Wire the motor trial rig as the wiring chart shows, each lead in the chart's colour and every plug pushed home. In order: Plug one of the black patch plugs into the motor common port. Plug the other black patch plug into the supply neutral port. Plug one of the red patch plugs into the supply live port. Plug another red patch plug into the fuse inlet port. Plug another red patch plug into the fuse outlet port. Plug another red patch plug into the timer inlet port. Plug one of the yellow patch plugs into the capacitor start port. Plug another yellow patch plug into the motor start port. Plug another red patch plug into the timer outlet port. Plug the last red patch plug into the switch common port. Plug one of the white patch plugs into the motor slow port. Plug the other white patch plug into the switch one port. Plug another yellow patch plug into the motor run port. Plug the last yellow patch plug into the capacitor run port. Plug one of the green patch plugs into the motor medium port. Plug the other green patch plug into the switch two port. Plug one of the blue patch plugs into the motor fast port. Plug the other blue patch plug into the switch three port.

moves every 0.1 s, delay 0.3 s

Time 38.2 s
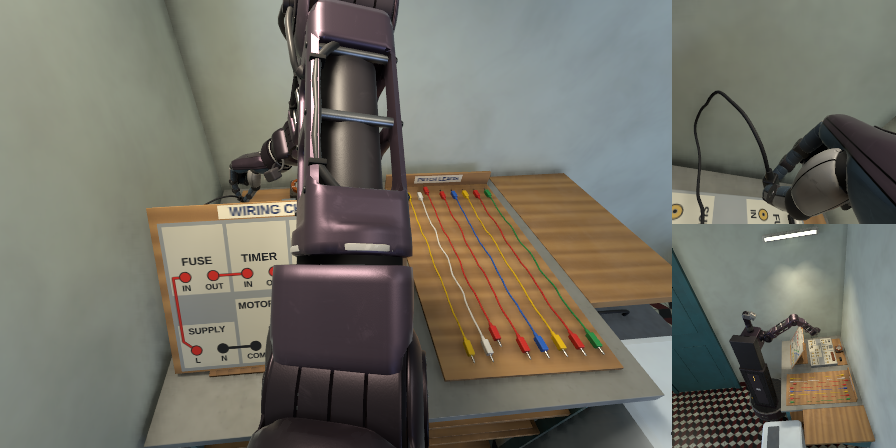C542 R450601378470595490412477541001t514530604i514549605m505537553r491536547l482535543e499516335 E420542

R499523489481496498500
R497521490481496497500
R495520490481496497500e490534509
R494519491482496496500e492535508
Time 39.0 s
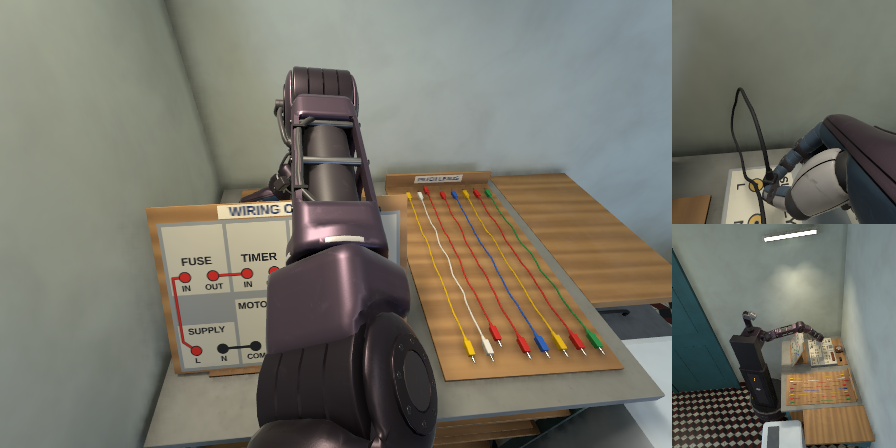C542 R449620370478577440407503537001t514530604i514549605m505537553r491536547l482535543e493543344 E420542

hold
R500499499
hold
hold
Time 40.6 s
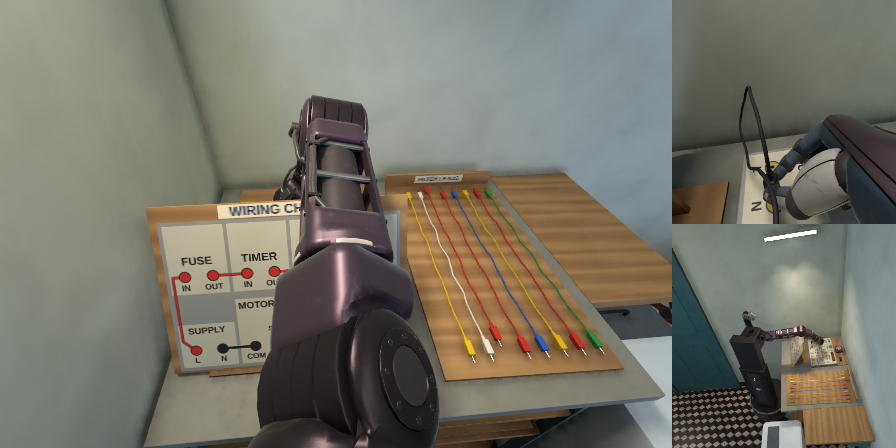C542 R451625367477572435407503536001t513530604i514549605m505537553r491536547l482535543e497547345 E420542

hold
R500501498
hold
hold
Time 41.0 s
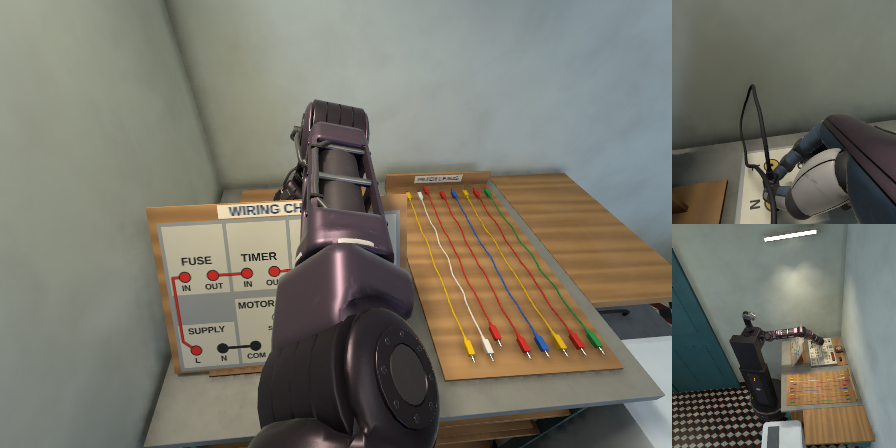C542 R451626368477572435407503536001t514530604i514549605m505537553r491536547l482535543e497548345 E420542

hold
hold
R501502498t501522491i503478490
R501504497t502527487i504473486
R501506497t502528486i505473485e508508501
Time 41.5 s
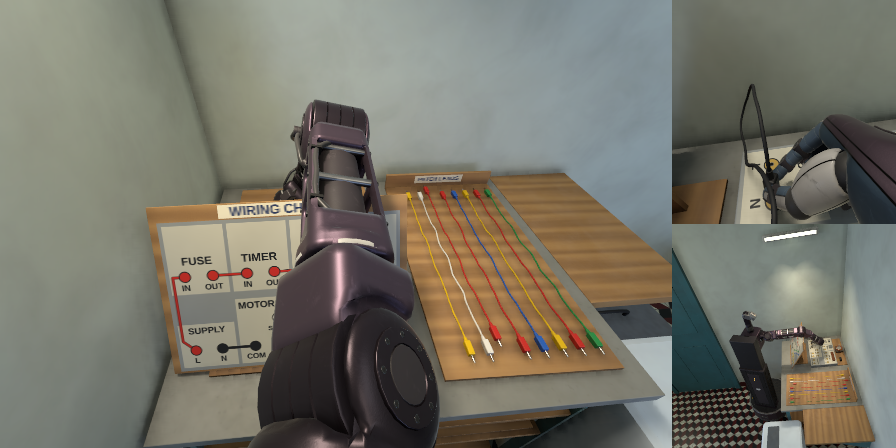C542 R451626368477572435407503536001t514530604i514549605m505537553r491536547l482535543e498548345 E420542

R500508498i505473485e511511501
R501510498e512513501
R501511498e511513501
R500511498
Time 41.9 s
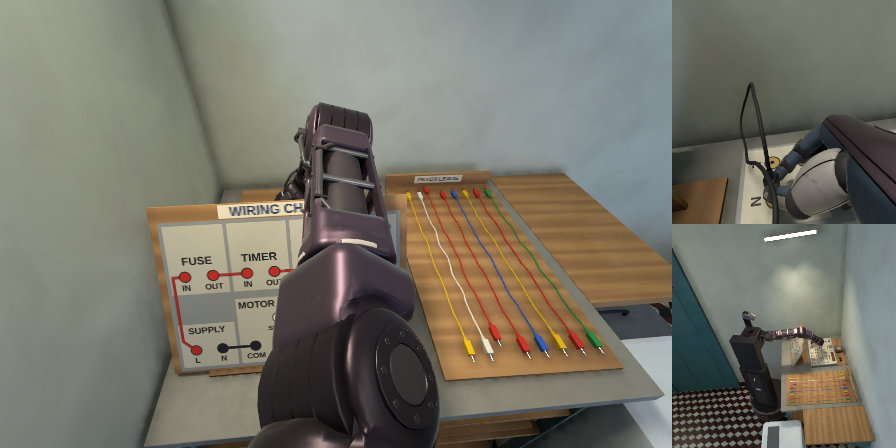C542 R451628368477572435407502536000t514530604i514548605m505537553r491536547l482535543e499551346 E420542

R500511498
R500510497500500499500
R500509497
hold
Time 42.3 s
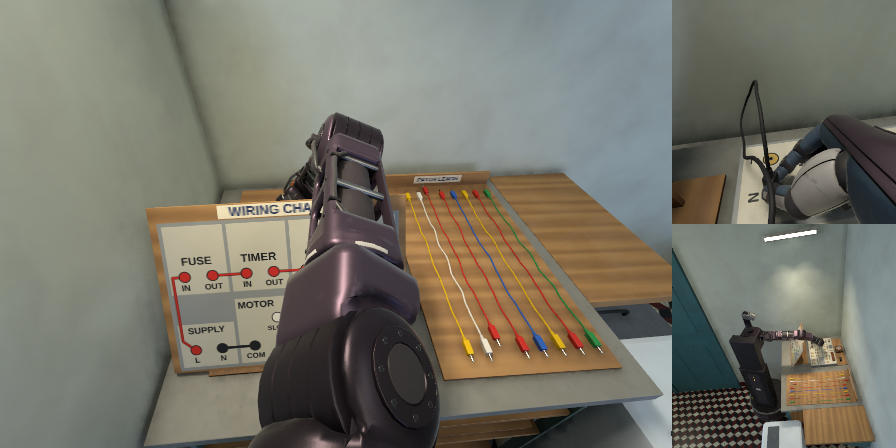C542 R451630368476572435407502536000t516530604i514548605m505537553r491536547l482535543e502554346 E420542

hold
hold
R500503498t500515494i502486494
R500499499500500500500t499500500i500499500
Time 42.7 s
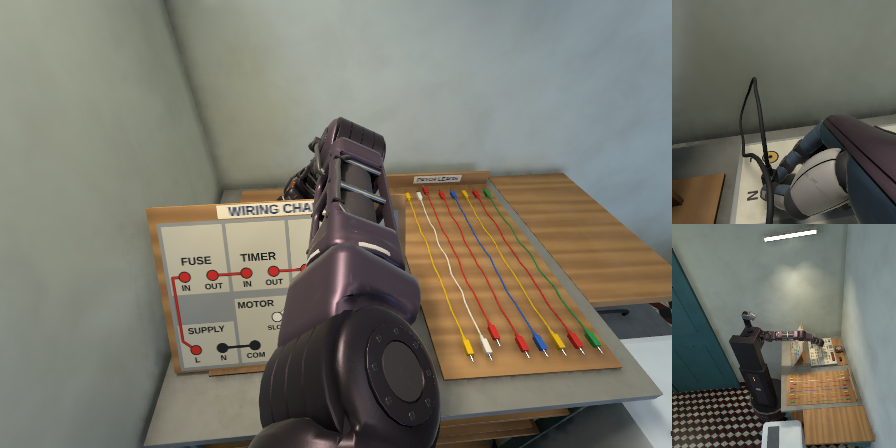C542 R451630368476572435407502536000t516529604i514547604m505537553r491536547l482535543e502555346 E420542

R500498499t500498500i500502500
R501498499t500497500i500504500
R502492503t499495500i500507500m500500502r500500501l500500501
R504484510t497495499i499508500m500498503r500498505l500499503
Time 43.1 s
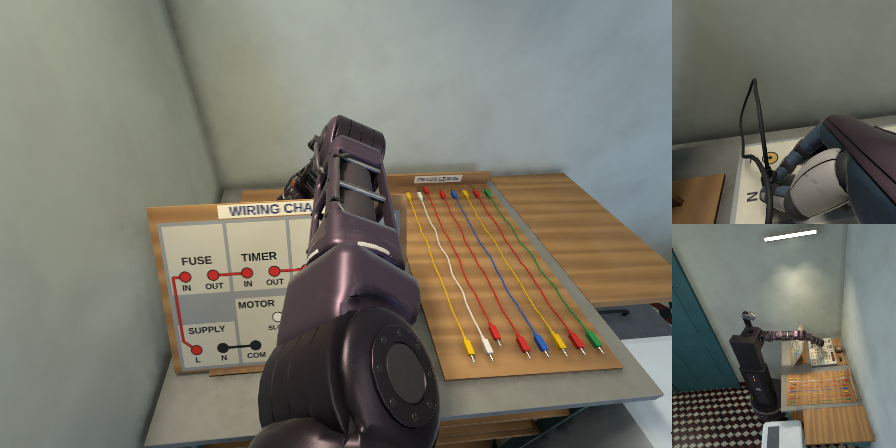C542 R452630368476572434407502536003t516527605i514549605m505537553r491536547l482535543e503554346 E420542

R507478519t497497500i499505501m500499506r500499503e503502501
R509477523m500500505r500498505l501499505
R508485517m500500505r500499504e509513499
R504493506t499500500i500499500m500500502e507510499
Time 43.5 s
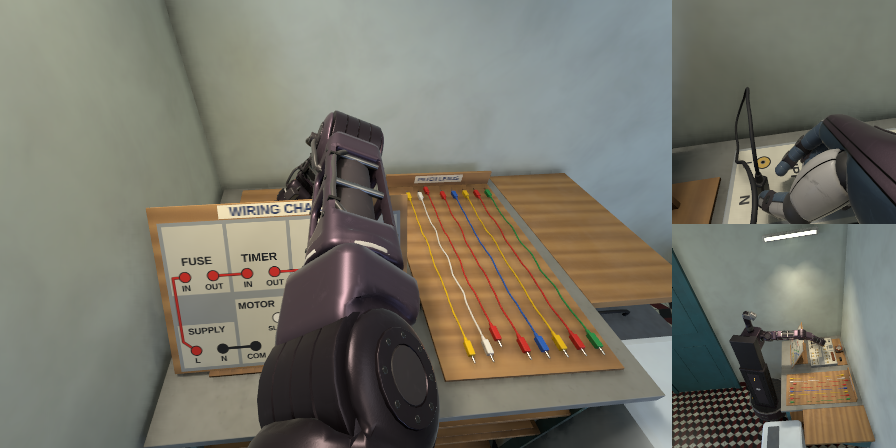C542 R453625373476572435407502536011t514522604i513556605m505536556r491535551l482534545e503553346 E420542

Rm500500502
Rm500500502r500500501l500500501
Rr500500501
Rm500501502
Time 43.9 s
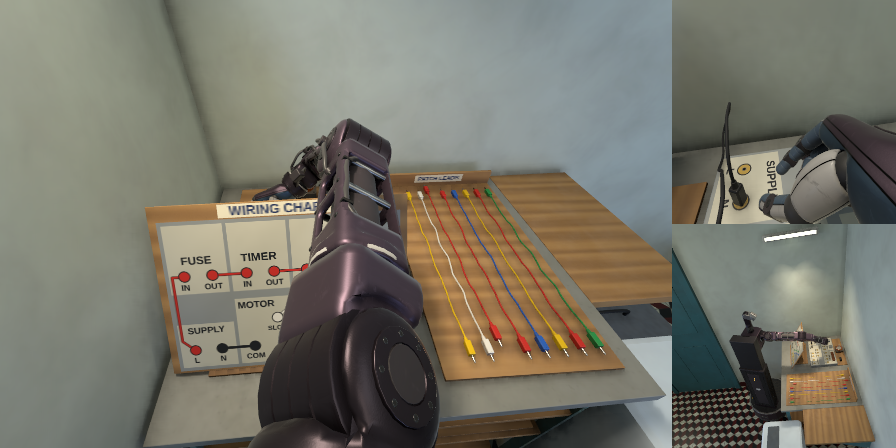C542 R455621378476572434407502536011t513522604i513557606m506536560r491534554l482533549e505556345 E420542

hold
R501494497e500494500
R500486497e500487500
R500479497e500480500
R500478497e501480500
R501484497e501485500
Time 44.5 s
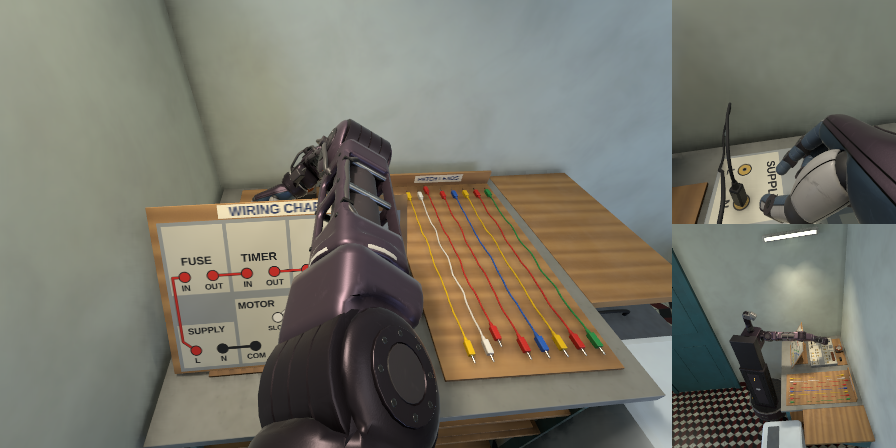C542 R455621377476572434407502536012t513522604i513556606m506537563r492534555l482533550e505555345 E420542

Re501495499
hold
hold
R500498498
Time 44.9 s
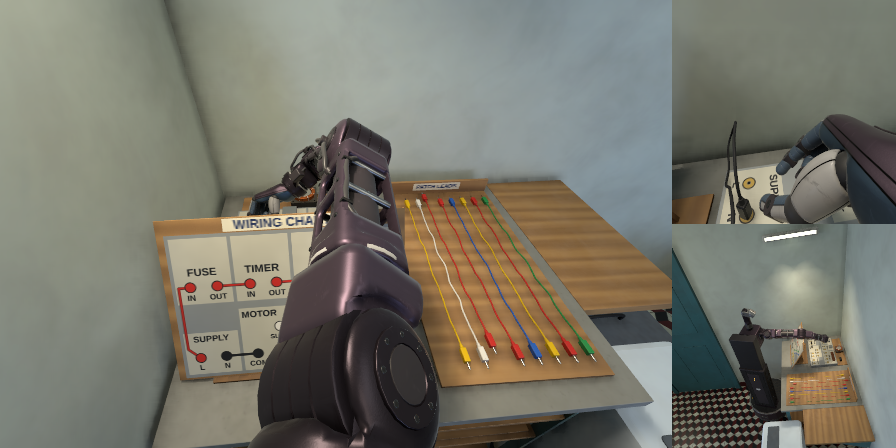C542 R455621377476572435407502536012t513522604i513556606m506537563r492534555l482533550e505556345 E420542

hold
hold
B498500493
B495499478
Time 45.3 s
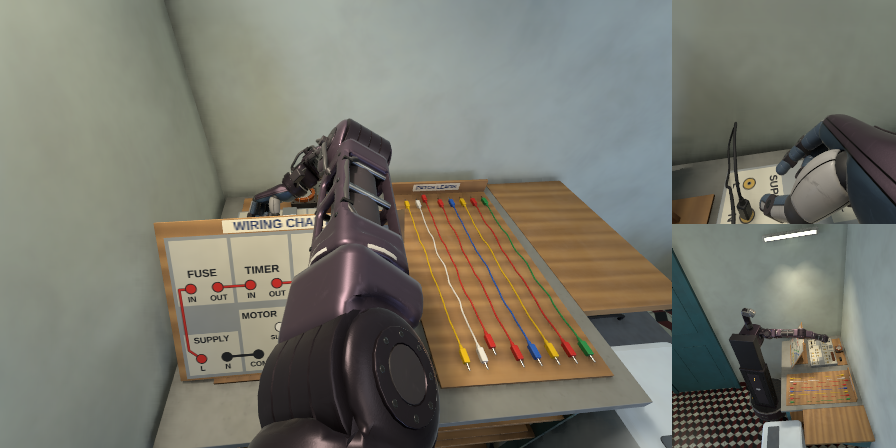C542 R455620377476572434407502536012t513522604i513556606m506537563r492534555l482533550e505556345 E420542

B491497461
B488496448
B486496441
B486497441
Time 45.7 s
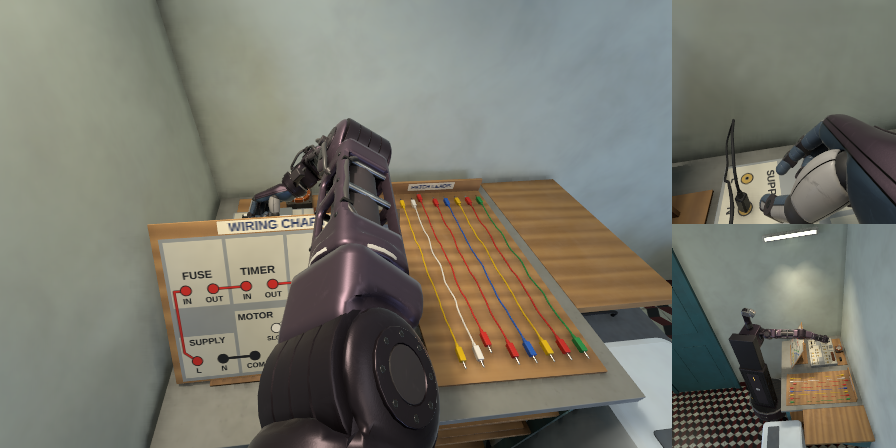C542 R455620378477572435407502536012t513522604i513556606m506537563r492534555l482533550e509556346 E420542

B488497448
B492498463
B496499481
hold
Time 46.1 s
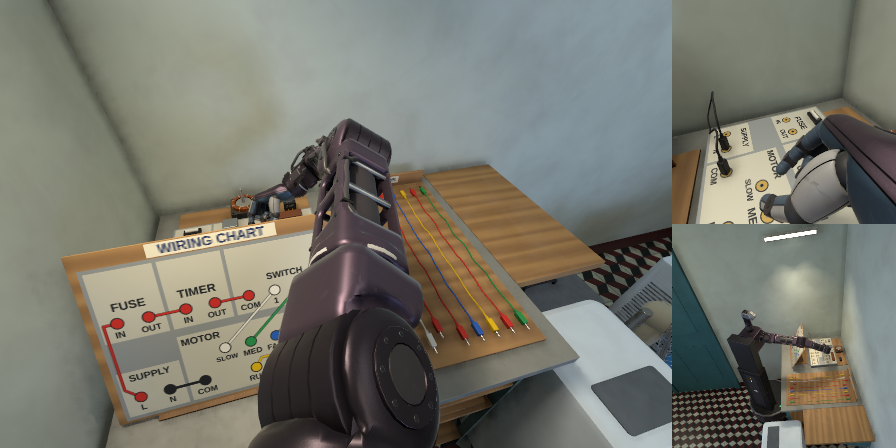C542 R455621377476572434407502536012t513522604i513556606m506537563r492534555l482533550e507556345 E420542

hold
hold
hold
R505496499501501500500
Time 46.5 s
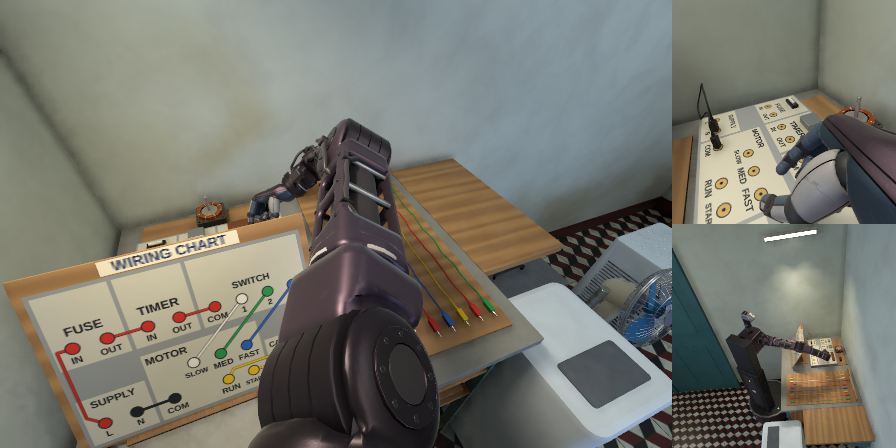C542 R455620377476572434407502536012t513522604i513556606m506537563r492534555l482533550e505556345 E420542

R508495499502501500500
R509494499503501500500
R510494499502502500500
R510494500502502500500
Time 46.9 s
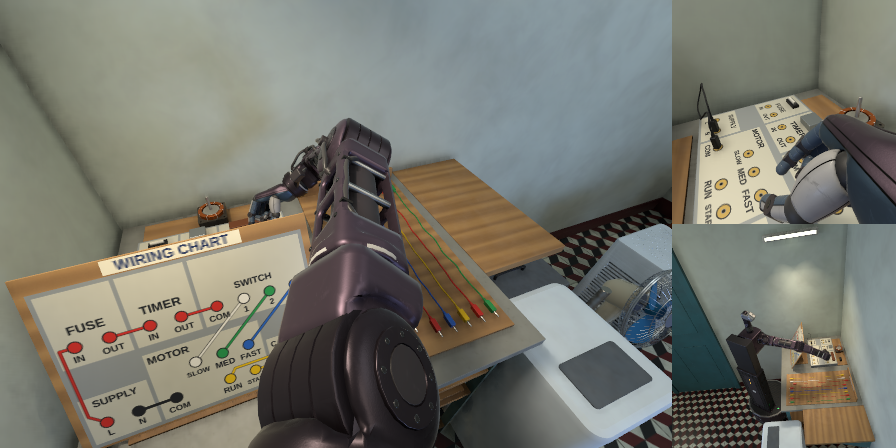C542 R456620378476572435407502537012t513522604i513556606m506537563r492534555l482533550e504554345 E420542

R511495500503502500500e508492499
R522498500505505500500
R537502502509510500500
R548507502510514498500
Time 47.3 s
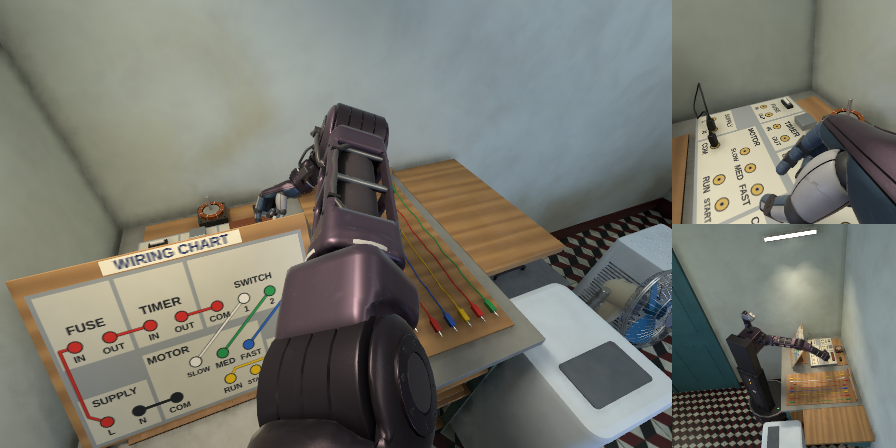C542 R460618379474574438408500539012t513522604i513556606m506537563r492534555l482533550e505548345 E420542

R552512501509516497500
R549515498507518496500
R544517495505519496500
R538516492503518495500
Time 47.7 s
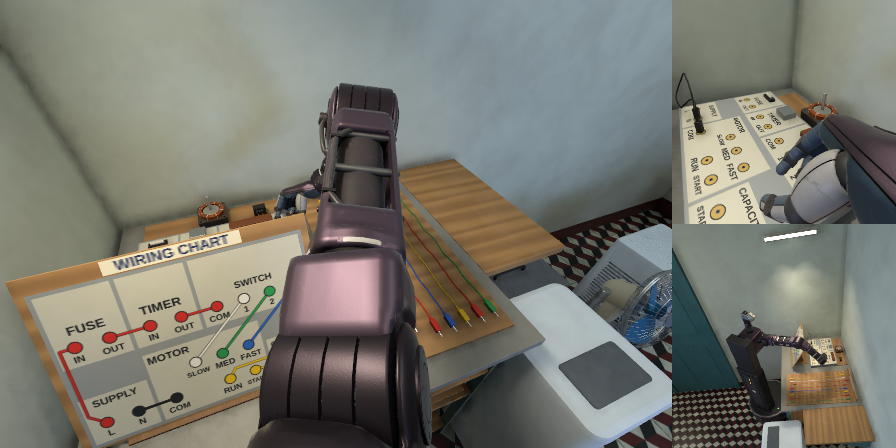C542 R475620380466581452415496552012t513522604i513556606m506537563r492534555l482533550e508540344 E420542

R533515489500518493500
R528514488499518492500
R524512487498518492500
R521510486496517492500
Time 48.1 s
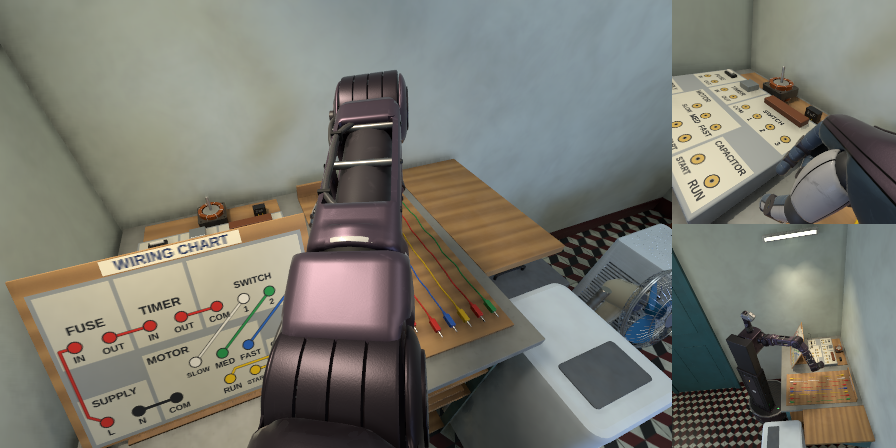C542 R492627379461586467431496572012t513522604i513556606m506537563r492534555l482533550e510538343 E420542

R518508486495517491500
R515507486495516490500
R514505486495516490500
R513504486494515490500e491491498
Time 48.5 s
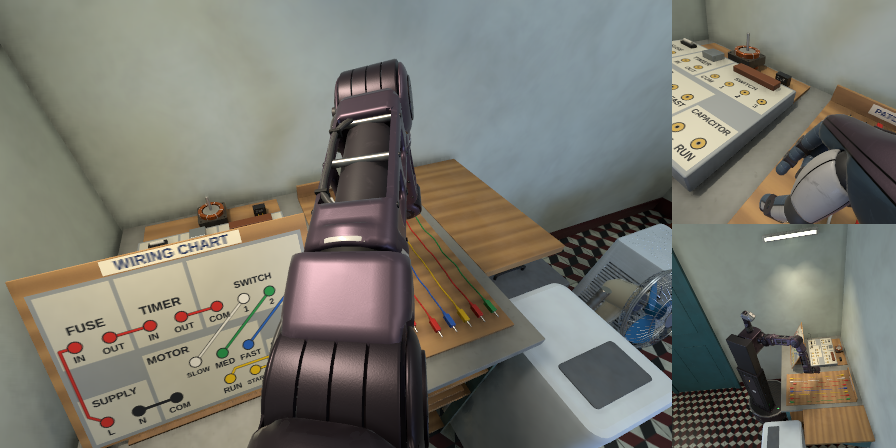C542 R502632374463589473451506587012t513522604i513556606m506537563r492534555l482533550e510535342 E420542

R512503486494515489500
R510502487493515489500
R509500487493514489500
R509499487493514488500
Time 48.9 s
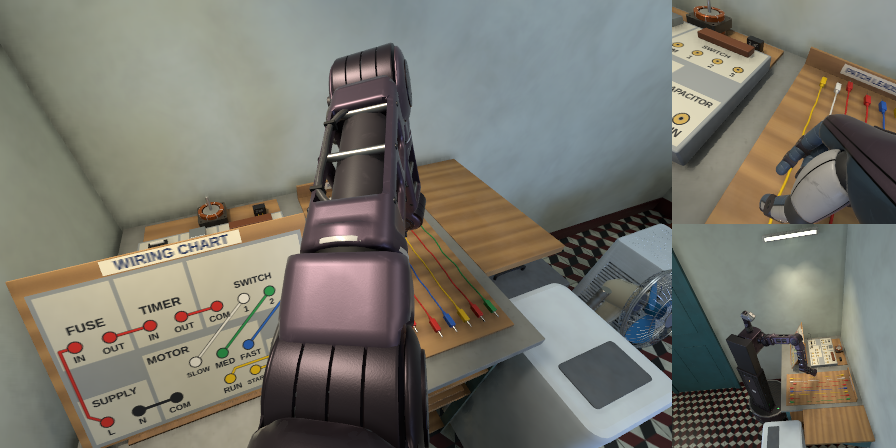C542 R508634369469591474474519595012t513522604i513556606m506537563r492534555l482533550e507530341 E420542

R509499487493514487500
R509498487493513487500
R509498488493513488500
R508497489493513487500
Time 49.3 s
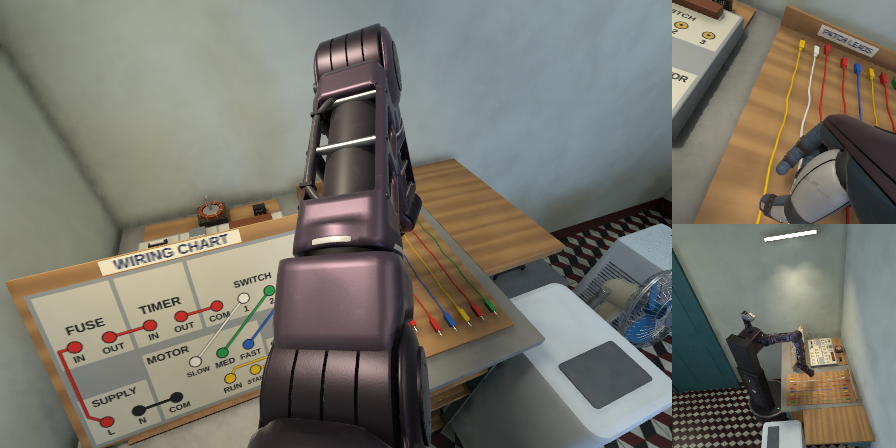C542 R513634364478593470498530595012t513522604i513556606m506537563r492534555l482533550e503525340 E420542

R508497489493513487500
R508496489493512486500
R508496489493512486500
R509495491493512486500
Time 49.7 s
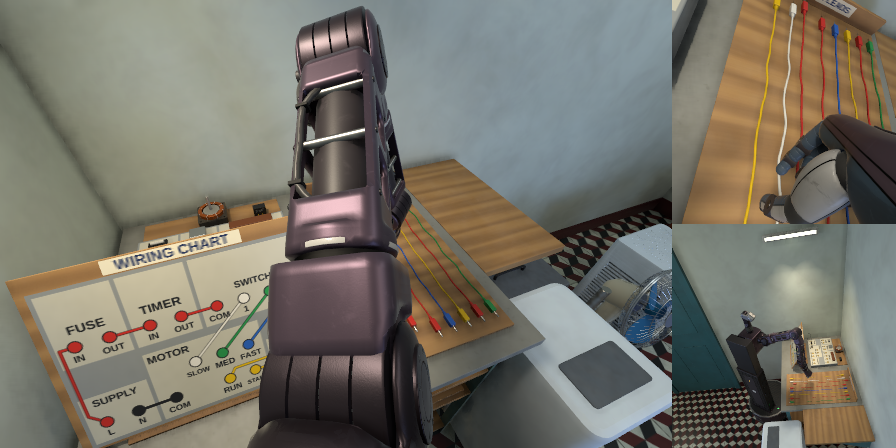C542 R517633359489593464521538590012t513522604i513556606m506537563r492534555l482533550e498522338 E420542

R509496491493512486500
R509496491493512486500
R509496491493512486500
R509496492493511486500
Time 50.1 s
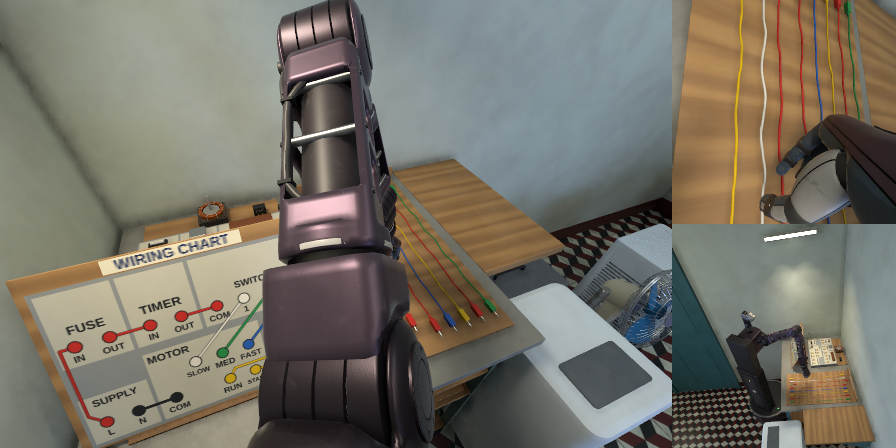C542 R522632355500590456544540580012t513522604i513556606m506537563r492534555l482533550e497520337 E420542

R509496492493511485500
R509496492493511485500
R509497493493510485500
R509498493494510485500
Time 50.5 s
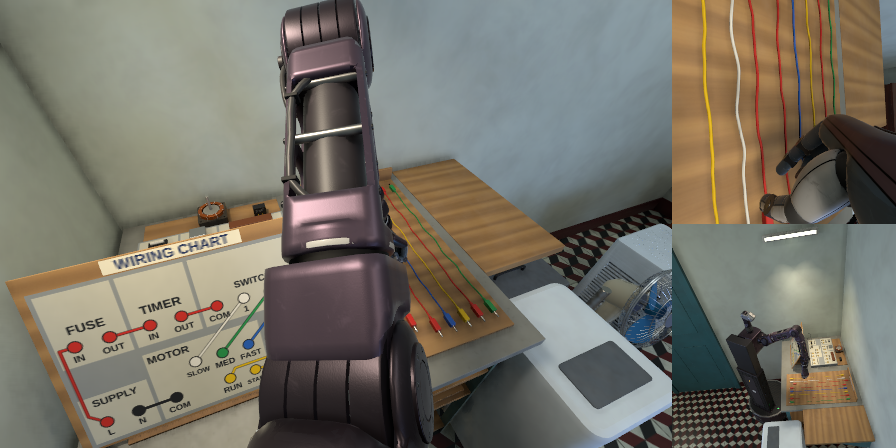C542 R526630352509584447564536568012t513522604i513556606m506537563r492534555l482533550e496521338 E420542

R510499493494510484500
R509500494494510484500
R509501494493510484500
R508503494494510484500
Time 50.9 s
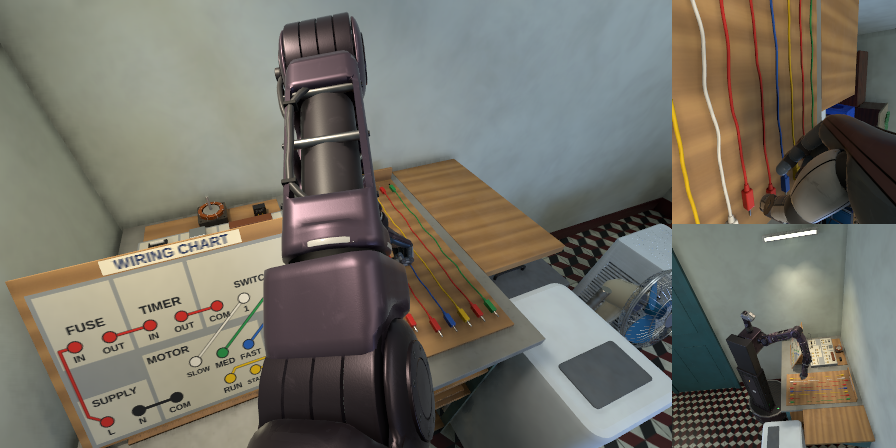C542 R530629349517576437580526554012t513522604i513556606m506537563r492534555l482533550e495526340 E420542

R508506494494509484500
R507510493495508486500
R506513492495506489500
R504511494497504493500
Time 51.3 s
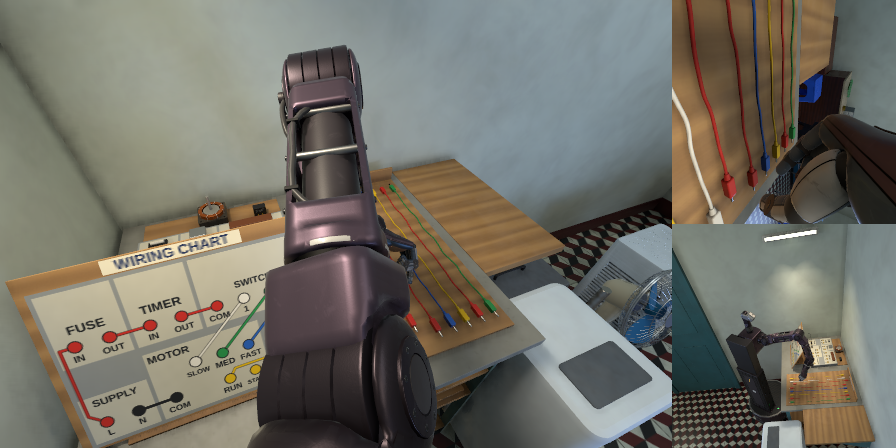C542 R534629346524565428591511540012t513522604i513556606m506537563r492534555l482533550e495536343 E420542

hold
hold
hold
hold
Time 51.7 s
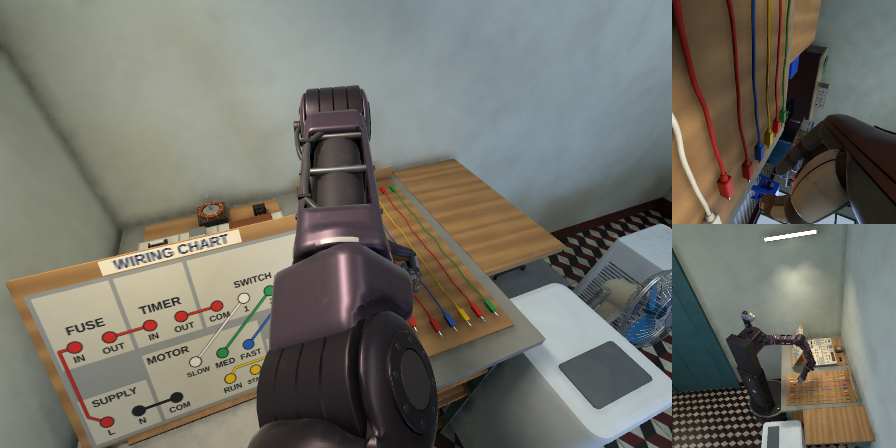C542 R536634344526557422595500532012t513522604i513556606m506537563r492534555l482533550e499544345 E420542

R501508492
R502518485
R503524483
R502524486
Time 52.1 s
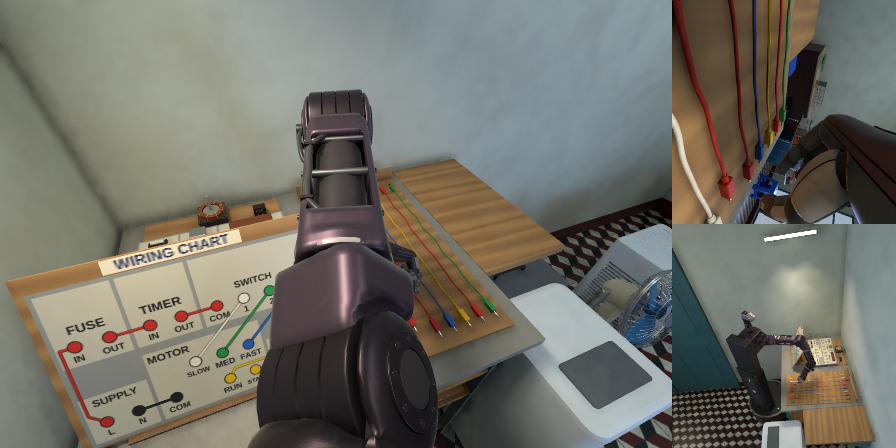C542 R536634344526557422595500532012t513522604i513556606m506537563r492534555l482533550e499545345 E420542

R501519491501501500500
R501513495
R500507497
hold
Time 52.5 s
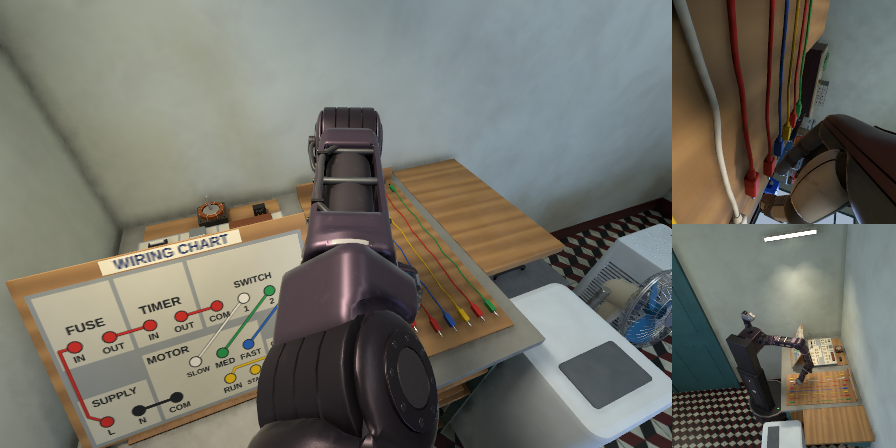C542 R537643338526557422595500532012t513522604i513556606m506537563r492534555l482533550e505552345 E420542

hold
hold
Rt500505500i500494500
hold
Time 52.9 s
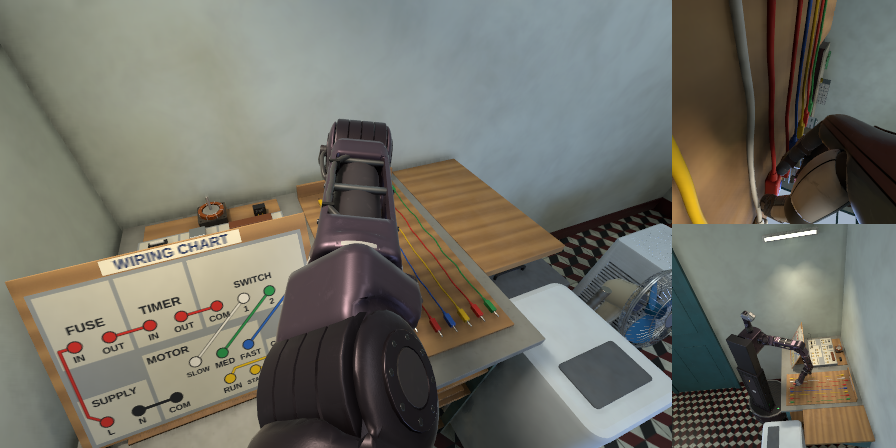C542 R538646337526558422595500532012t513522604i513556606m506537563r492534555l482533550e506554345 E420542

Ri501494500
Rt500504500i501494500
Rt500504500i501494500
Rt500502500i500498500
Rt500505498i501494497m500500499
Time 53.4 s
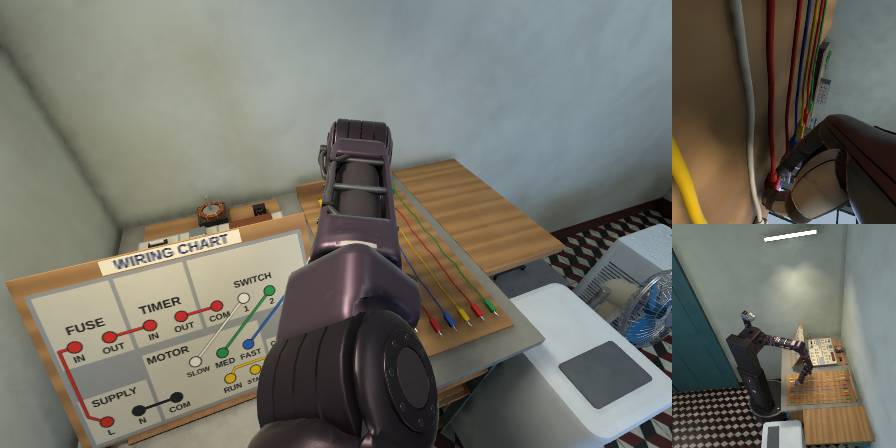C542 R538646337526558422595500532004t513527605i513550606m506537563r492534555l482533550e506554345 E420542

Rt501511496i502488495m500500497r500500498l500500498
Rt501515494i502484493
Ri502486494m500500497r500500497
Ri503486494m500500497l501500498
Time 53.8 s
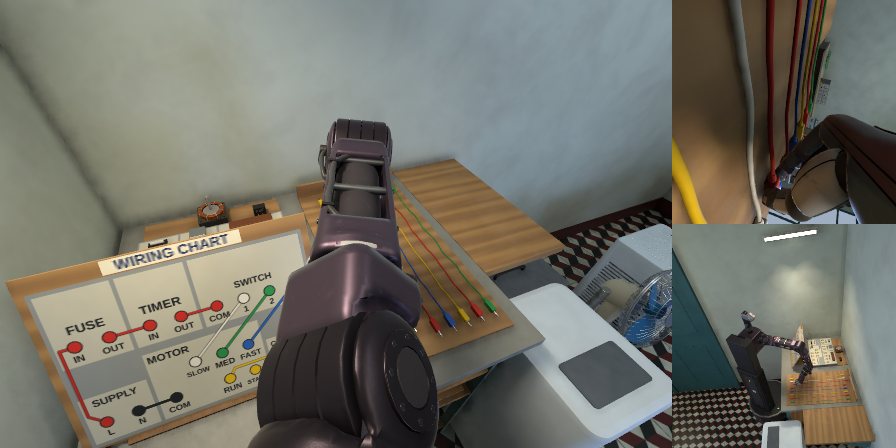C542 R538646337526558422595500532002t513528604i514548605m506537562r492534555l482533550e506554345 E420542

Rr500500498
Rm500500497r500500498l501501498
hold
Rt502514496i501485494m500500497r500500498l500500498
